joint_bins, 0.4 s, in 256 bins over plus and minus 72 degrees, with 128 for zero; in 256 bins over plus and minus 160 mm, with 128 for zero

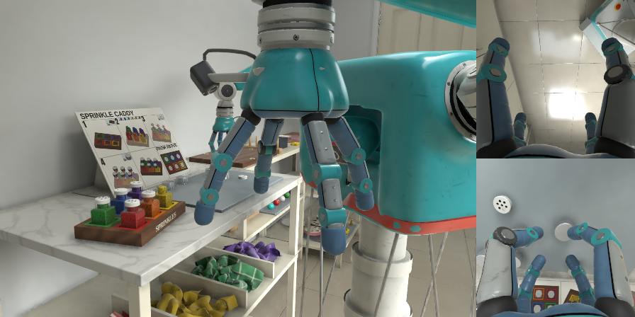R joints 61 130 -86 122 107 -61 -6, 223 -572 121, 0 0 -100, 99 13 0, 43, tips 0 -29 123, 28 0 123, 0 28 123, -28 0 123. L joints 58 79 -29 113 -80 111 -41, 393 372 241, 0 0 -100, 0 -100 0, 126, tips 0 73 123, 73 0 123, 0 -73 123, -73 0 123. Torso joints 405. Base. Camera 515 646 335, -27 -95 -18, -96 27 1

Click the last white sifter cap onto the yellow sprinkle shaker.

127 139 105 119 133 142 88 88 128 128 128 128 128 128 128 128 128 128 128 128 128 128 128 128 128 128 128 255 128 128 128 128 128 128 128 128 128 128 128 128 128 128 128 128
